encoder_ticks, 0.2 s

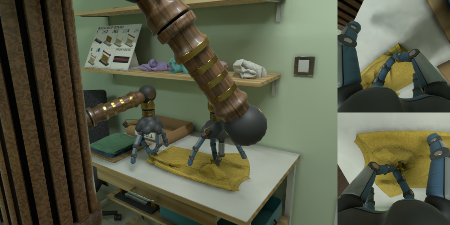R joints 61 35 -98 100 35 -93 -5, 568 -185 76, 0 0 -100, 68 73 0, 0, tips 0 -10 176, 116 0 177, 0 9 175, -122 0 175. L joints -78 -6 58 106 5 -103 -71, 499 129 62, 0 0 -100, 3 100 0, 1, tips 0 11 175, 116 0 177, 0 -9 174, -116 0 177. Torso joints 524. Base. Camera -436 -726 617, 75 59 -28, 61 -79 -4
2742,2447,928,3182,2442,991,1986,0,0,-10,176,116,0,177,0,9,175,-122,0,175,1164,1980,2710,3254,2106,881,1239,1,0,11,175,116,0,177,0,-9,174,-116,0,177,524,0,0,2048

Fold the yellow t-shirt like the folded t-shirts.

2749,2450,928,3205,2446,971,1992,0,0,-6,173,116,0,177,0,0,169,-121,0,175,1167,1979,2708,3269,2108,865,1240,0,0,7,173,116,0,176,0,-1,169,-116,0,177,524,0,0,2048
